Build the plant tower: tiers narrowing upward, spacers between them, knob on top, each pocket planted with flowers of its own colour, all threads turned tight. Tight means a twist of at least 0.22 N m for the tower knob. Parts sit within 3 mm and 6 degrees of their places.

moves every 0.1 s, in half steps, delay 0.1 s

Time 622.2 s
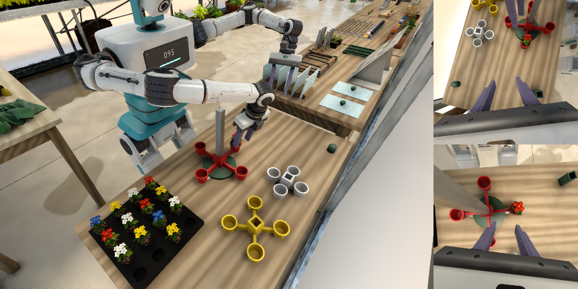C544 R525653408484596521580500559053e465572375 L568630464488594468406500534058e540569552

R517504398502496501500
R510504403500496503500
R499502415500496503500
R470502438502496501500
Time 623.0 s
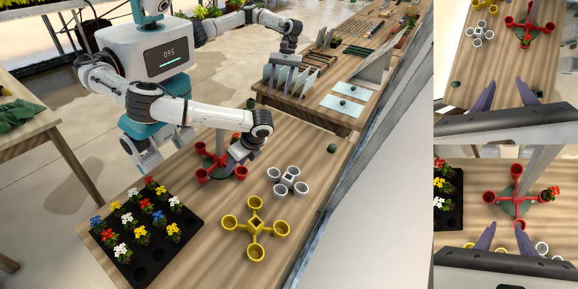C544 R513654378480595524576500565053e456575363 L568630464488594468406500534058e540569552

R393504494503494505500e422478444
R395504494505494507500e425484453
R395504494506494505500
R393504494506492505500
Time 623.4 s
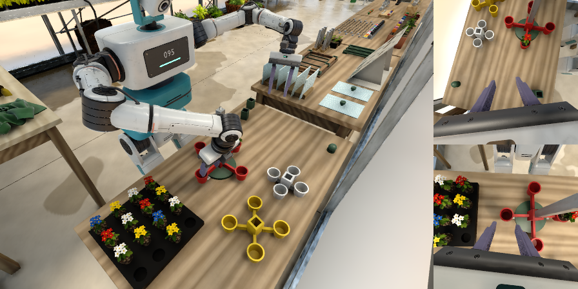C544 R489655377476594526573500568053e437570349 L568630464488594468406500534058e540569552

R394502492505492507500
R395502494505494507500
R394504492503494505500
R394504492503494505500e419496487
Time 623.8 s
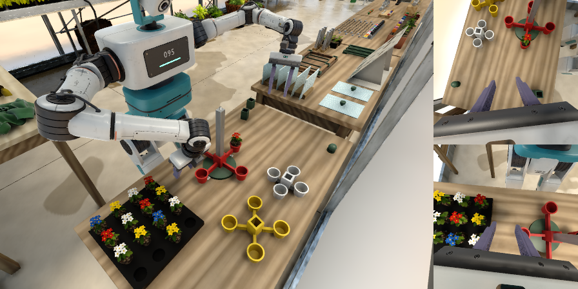C544 R466656375472592528569499572053e418569341 L568630464488594468406500534058e540569552

R397504492505492507500
R401504493505492507500
R408504494502494507500
R430502495502496504500
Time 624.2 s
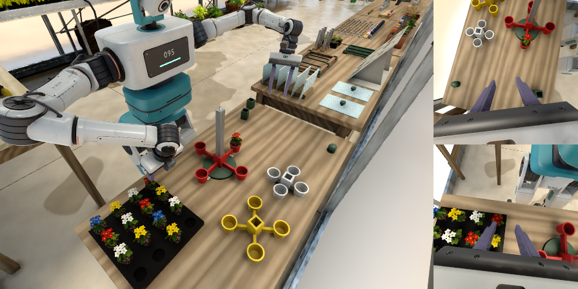C544 R443657374468590529565499576053e398570339 L568630464488594468406500534058e540569552

R457500496502498504500
R481500498
hold
hold
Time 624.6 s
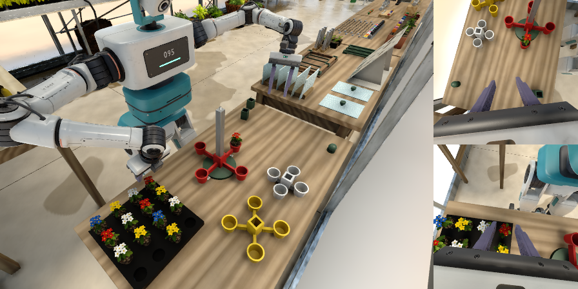C544 R435657373465589529564500576053e389571340 L568630464488594468406500534058e540569552

R500510500
R500522500
R500538500
R500552500e515512497
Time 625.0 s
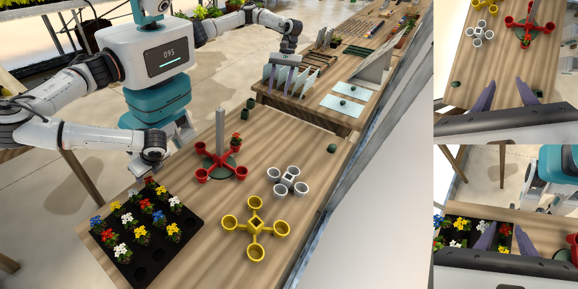C544 R435660373465589529564500576053e390572339 L568630464488594468406500534058e540569552

R500558497e515520497
R498556499e512534497
R500544500e507528498
R500528500e506516499
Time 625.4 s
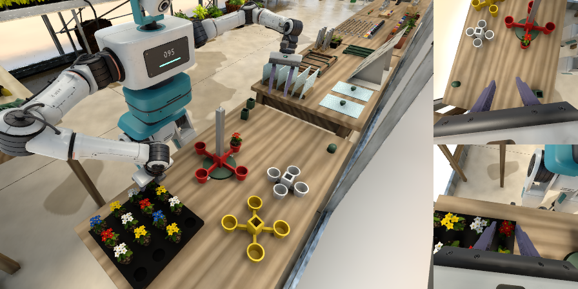C544 R434672373464589530564500577053e393577339 L568629464488594468406500534058e540569552

R501512498498498499500
hold
hold
R499500502500500500497
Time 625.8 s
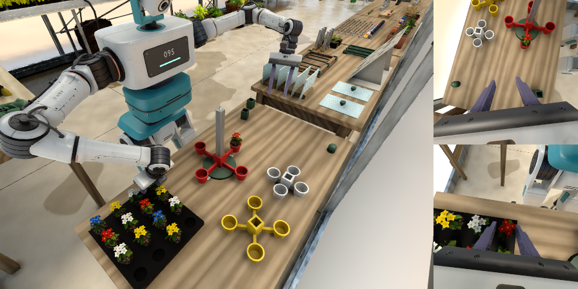C544 R435675373465589529564500577053e394579339 L568630464488594468406500534058e540569552

R500500500500500500496
R500500500
hold
R500500500500500500497
hold
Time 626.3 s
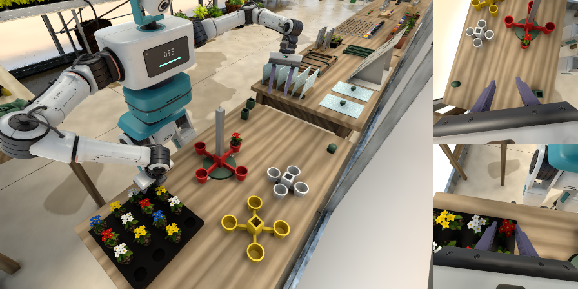C544 R435675373465589529564500577049e394579339 L568630464488594468406500534058e540569552

R500500500500500500497
hold
R500500500500500500497
hold
hold
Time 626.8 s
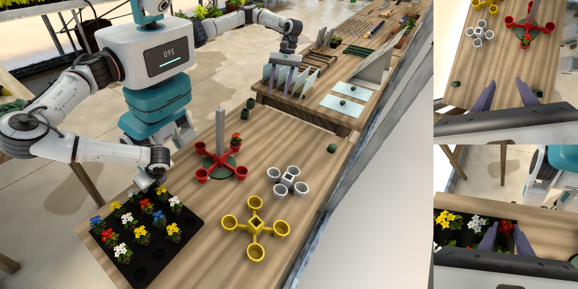C544 R435675373465589529564500577042e394579339 L568630464488594468406500534058e540569552

R500500500500500500496
R500500500500500500509
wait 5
R500486500
R500470500500502500500
R504448501500504500500
R515434504500508500500
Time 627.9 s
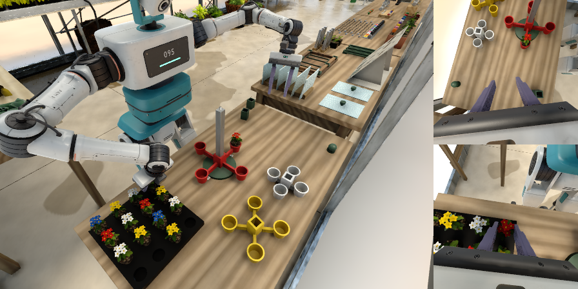C544 R435672373465589529564500577043e392578339 L568630464488594468406500534058e540569552

R541440509502524501500
R569456519502540501500
R594472523500554500500e540488498
R610482526501562498500e544490499
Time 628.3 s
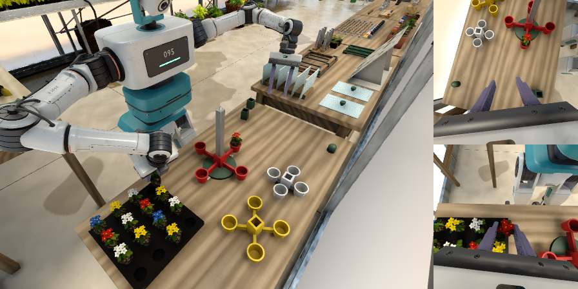C544 R443659375470589535577501564043e394574339 L568630464488594468406500534058e540569552

R615486525501566498500e546494500
R617486523501568498500e542492502
R617488523500568497500e540492504
R618490522498568499500
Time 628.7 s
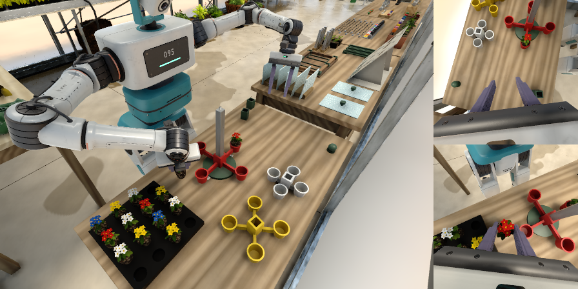C544 R468655381490589545598501520043e404572339 L568630464488594468406500534058e540569552

R619494520498568499500
R619498520500568497500
R618500519500568497500
R617500516500568497500e561476520
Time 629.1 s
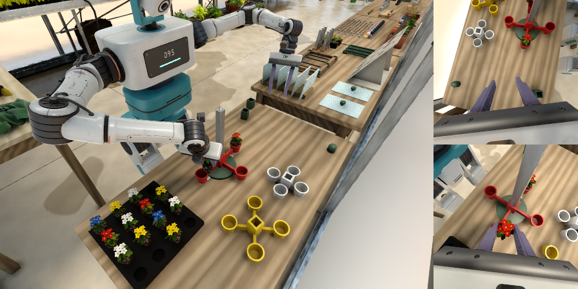C544 R495654386513589543595501468043e416570341 L568630464488594468406500534058e540569552

R613500515500566497500
R605500512500562497500
R578502508498546499500
R549500503498528499500
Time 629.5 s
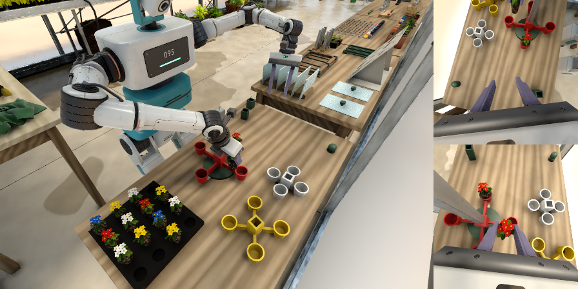C544 R519654389533589531568501427043e431565347 L568630464488594468406500534058e540569552

R523500500500514497500
hold
hold
R500500500
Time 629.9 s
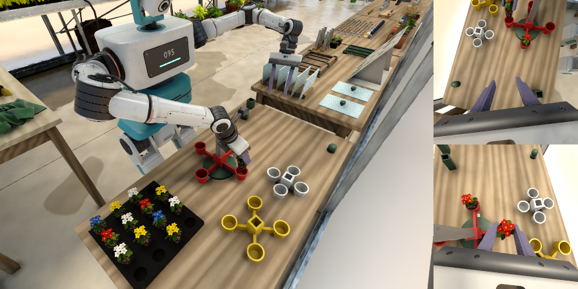C544 R526654390537589526557500418043e436563350 L568630464488594468406500534058e540569552

R500502500
R500512500
R500526500
R499544502
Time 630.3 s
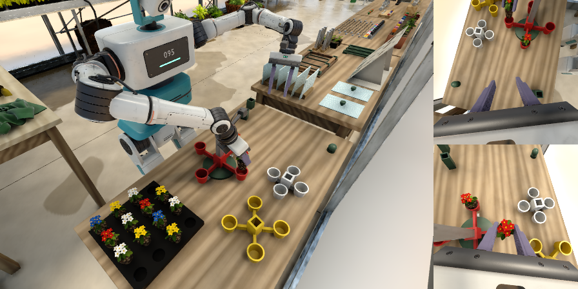C544 R526656390537589526558500418043e436564350 L568630464488594468406500534058e540569552

R499558502499502502500
R502554501
R502540501
R500526500
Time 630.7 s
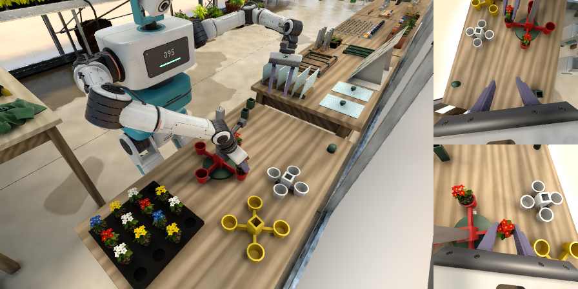C544 R526667390537589526557500418043e439569350 L568630464488594468406500534058e540569552

R500514497500500500511
hold
R500502500
hold
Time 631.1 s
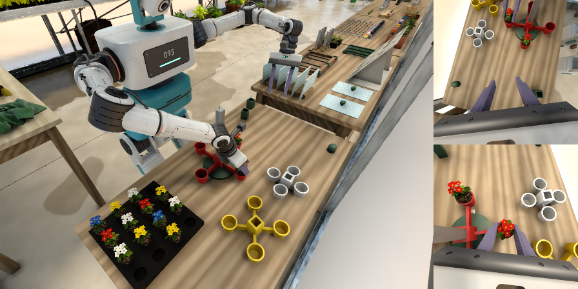C544 R526670390537589526557500418043e440571351 L568630464488594468406500534058e540569552

hold
hold
hold
hold
R500486500e499484502
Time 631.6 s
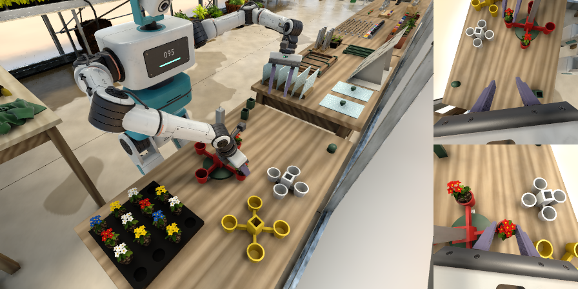C544 R526670390537589526557500418054e440572351 L568630464488594468406500534058e540569552

R500470500
R499446502
R496430499500498500500
R477436490498490503500
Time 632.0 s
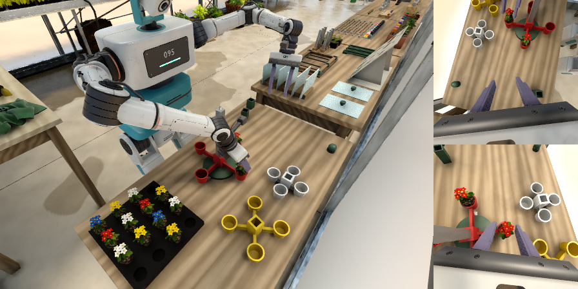C544 R526661390537589526557500418054e439567351 L568630464488594468406500534058e540569552

R455452480496482505500
R428478469494470508500
R407498460491460511500
R398508455489456511500e441500478
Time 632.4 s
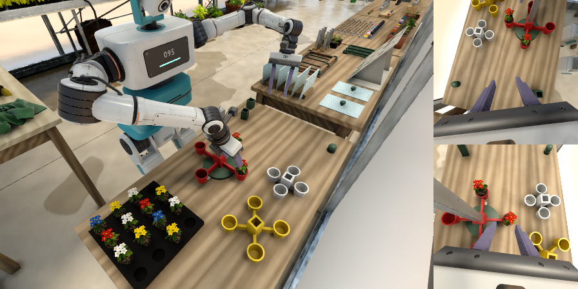C544 R513653384528592528571499429054e429562347 L568630464488594468406500534058e540569552

R395508455487456510500
R395508452487456510500
R394510450487456510500
R394510450485456509500
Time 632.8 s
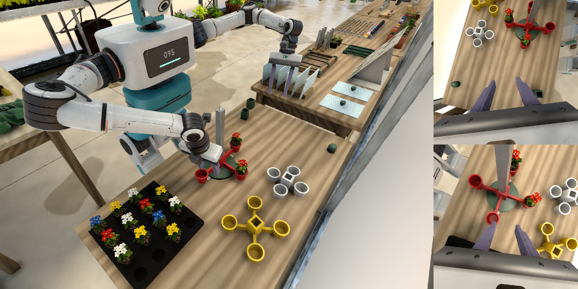C544 R493654375515595526588499453054e415563342 L568630464488594468406500534058e540569552

R397508449484456508500e431492494
R397508449483456505500e423508495
R397508449485454503500e413522497
R399510448483456502500e406532502
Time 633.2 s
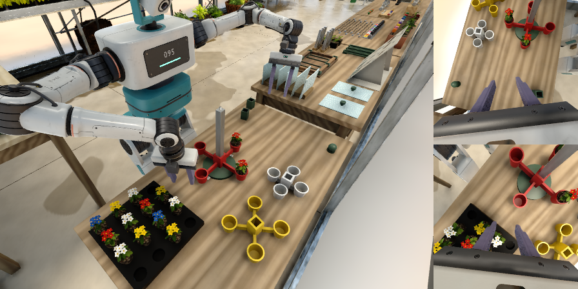C544 R468656363503599516599499490054e398564340 L568630464488594468406500534058e540569552

R400508446483456502500e403536510
R403508449484458500500e405532520
R412508453486462499500
R435506466488470499500
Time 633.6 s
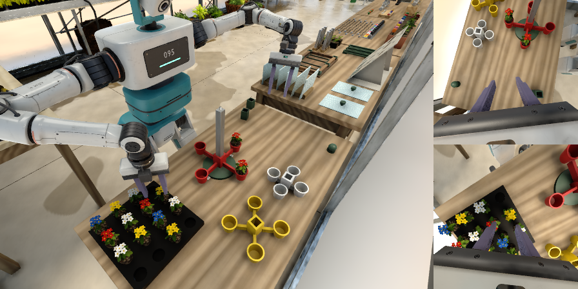C544 R446657352500600505597499523054e376571343 L568630464488594468406500534058e540569552

R459504478492480501500
R482502488
R495500496
hold
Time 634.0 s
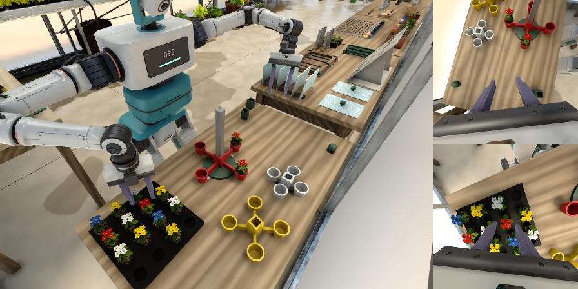C544 R438658348500600500594500535054e364575347 L568630464488594468406500534058e540569552

R500500500500500500500
hold
R500502500
R500510500
R500520500
R500538500
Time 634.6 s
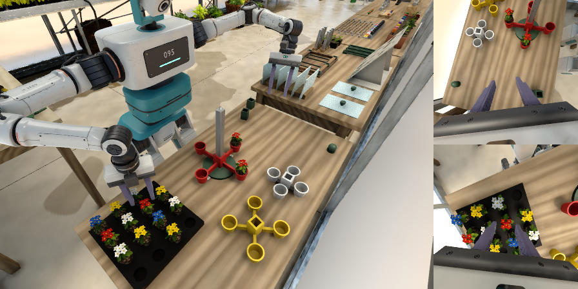C544 R438660347500600500594500535054e365576347 L568630464488594468406500534058e540569552

R500552500
R502558501e511516493
R500556500e509522495 Le502506501
R500542500
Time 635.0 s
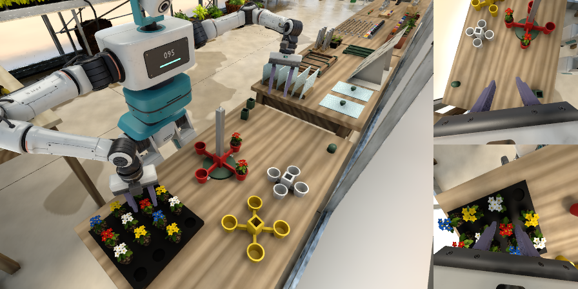C544 R438671348500600500594500535054e367578345 L568630464488594468406500534058e540569552

R499528502
R500512500498500499500
R500502500
hold
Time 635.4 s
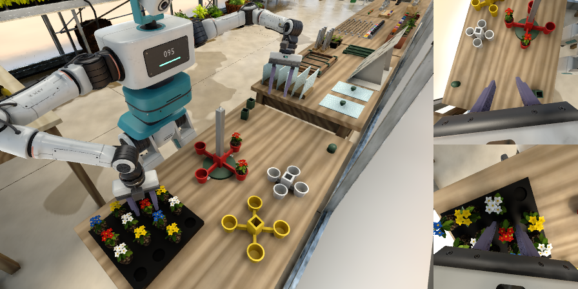C544 R438676348500600500594500535054e369580345 L568630464488594468406500534058e540570552

R500500500500500500497
R500500500500500500496
hold
hold
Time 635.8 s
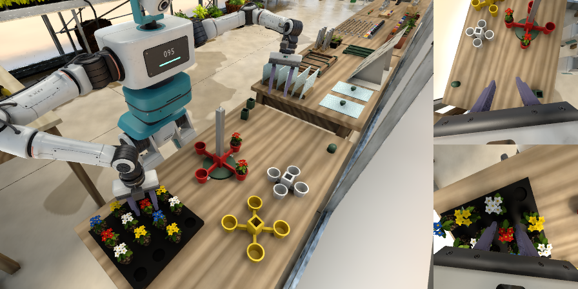C544 R438676348500600500594500535050e369580345 L568630464488594468406500534058e540570552

R500500500500500500497
hold
R500500500500500500497
hold
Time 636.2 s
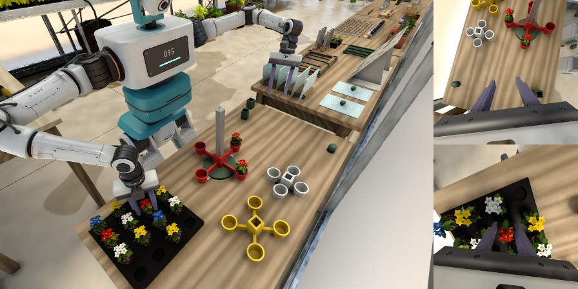C544 R438676348500600500594500535044e369580345 L568630464488594468406500534058e540570552

R500500500500500500497
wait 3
R500486500
R500470500
R500446500
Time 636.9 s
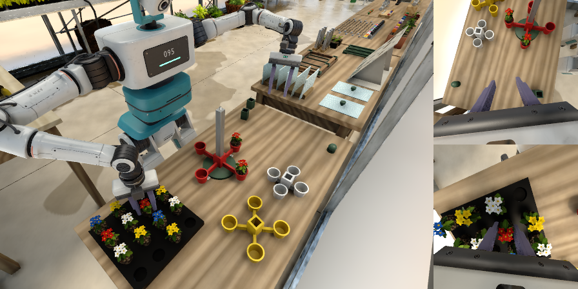C544 R438675348500600500594500535042e368580345 L568630464488594468406500534058e540570552

R500426500
R500410500
R502404501
R507414513502504501500
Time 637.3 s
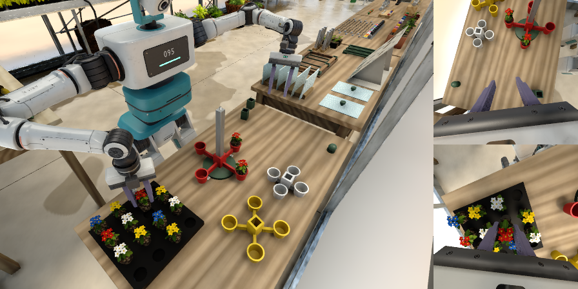C544 R438662348500600499594500535042e364578347 L568630464488594468406500534058e540570552

R516432528502508501500
R530462552500516500500e537476486
R542492576500522500500 Le498492499
R547508588500526500500
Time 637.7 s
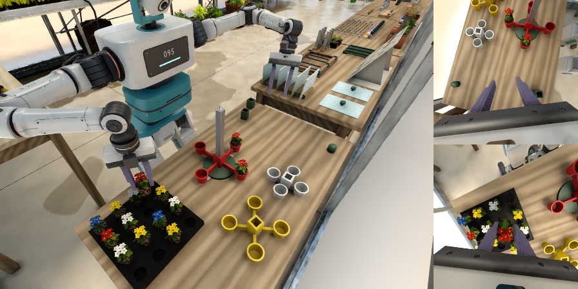C544 R442645354500600500596500528042e367574346 L568630464488594468406500534058e540570552

R551514594502526501500
R552516595503526500500
R552516595501528498500e612478487
R552516595501528498500e621478496
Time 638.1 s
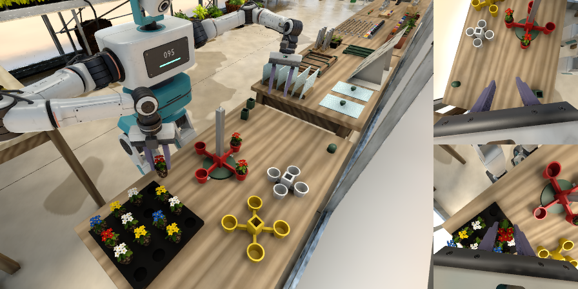C544 R453647375499600499600501509042e387568340 L568630464488594468406500534058e540569552

R552516595501528498500e623484506
R554516593501528498500
R555514595503528500500
R554514596504528498500
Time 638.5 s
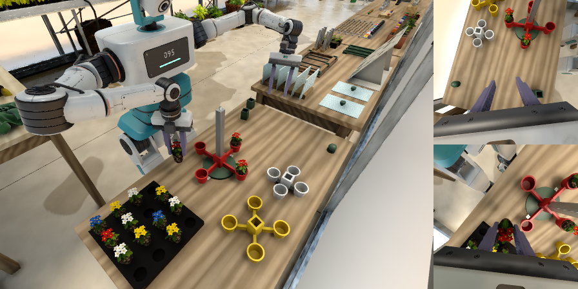C544 R464651395499600499599500487042e416565342 L568630464488594468406500534058e540569552

R552516595502528497500
R550516591501526498500e607504559
R548514584501524498500
R536508561501518498500
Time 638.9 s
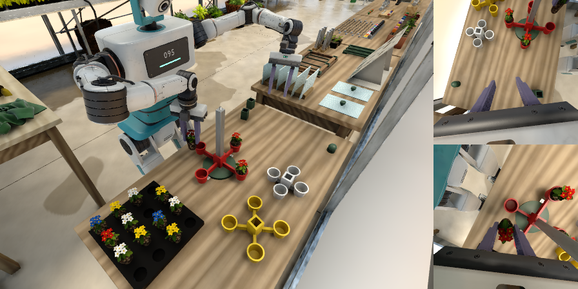C544 R475654416499600499594500467042e442566353 L568630464488594468406500534058e540569552

R521504537501512498500
R511502519
hold
hold
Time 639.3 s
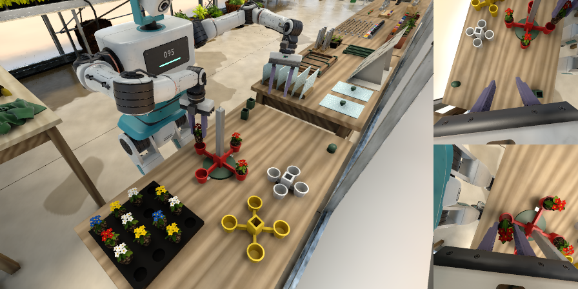C544 R481655426500600499591500458042e452567361 L568630464488594468406500534058e540569552

hold
R498512499
R500528500
R501544498
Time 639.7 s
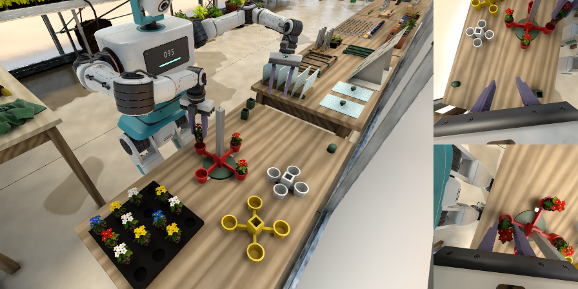C544 R481656426500600500591500458042e452568360 L568630464488594468406500534058e540569552

R501556498501500498500
R500552500
R500540500
R500526500
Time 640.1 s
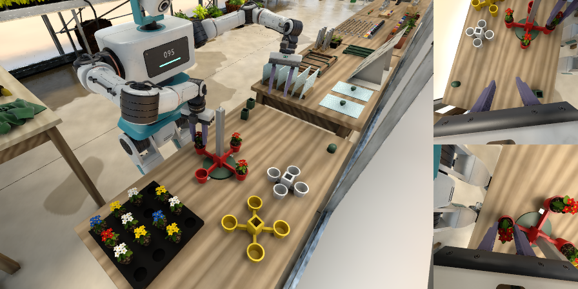C544 R481666426500600500591500458042e453574361 L568630464488594468406500534058e540569552

R502514501500500500511
hold
hold
hold
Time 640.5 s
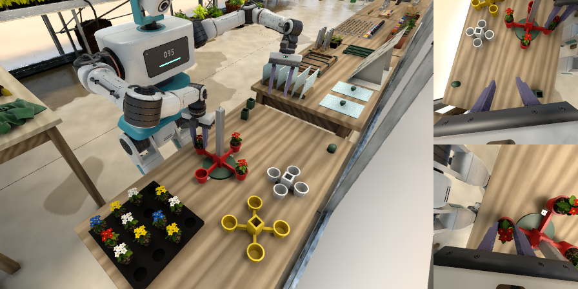C544 R481671426500600500591500458042e454577361 L568630464488594468406500534058e540569552

hold
hold
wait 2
R500488500
R500474500
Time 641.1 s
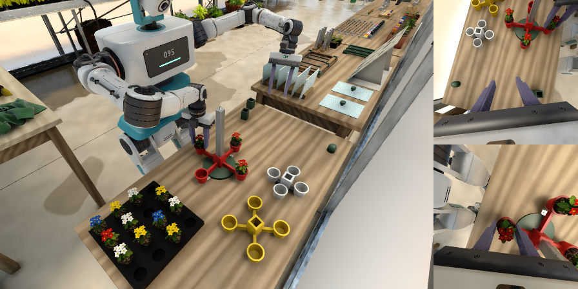C544 R481671426500600500591500458053e454577361 L568630464488594468406500534058e540569552

R498452499
R498432496
R490434484500504500500
R480450467500510500500
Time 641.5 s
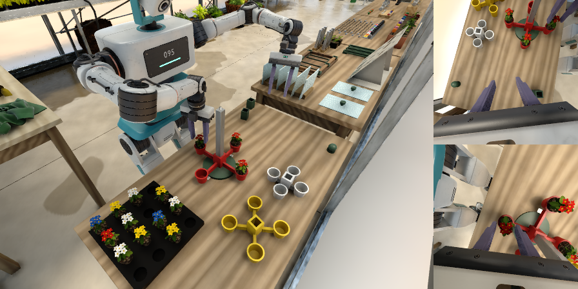C544 R481661426501600500591500458053e452571360 L568630464488594468406500534058e540569552

R465472444500516500500e440474460
R453492424499522502500e420482450
R446502414499526502500
R445504411500526500500
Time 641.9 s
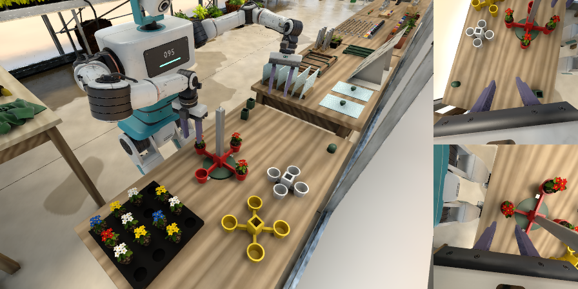C544 R474654414501600500585499447053e438565351 L568630464488594468406500534058e540569552

R445504411500524500500
R443504411499524502500
R444504410499526502500
R445506411499526502500e375508490
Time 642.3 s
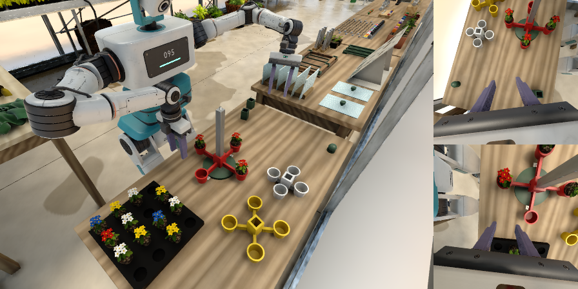C544 R461655394501600501573500432053e411567340 L568630464488594468406500534058e540569552

R444506413499526502500
R445504411499526502500
R445504408499526502500
R444504410499524502500
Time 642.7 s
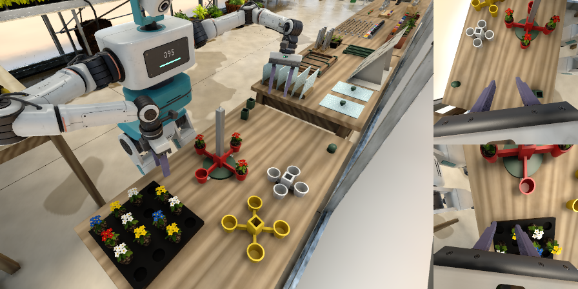C544 R449656374501600501558500418053e383571341 L568630464488594468406500534058e540569552

R445504411499524502500
R445504411499526502500
R445504411499526502500
R444504413499526502500
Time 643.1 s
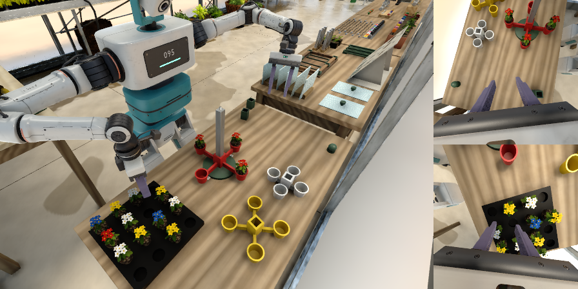C544 R437656354501600501541501409053e362578348 L568630464488594468406500534058e540569552

R445504411497526500500
R445504411499524502500
R447504415499524502500
R452504422497522500500
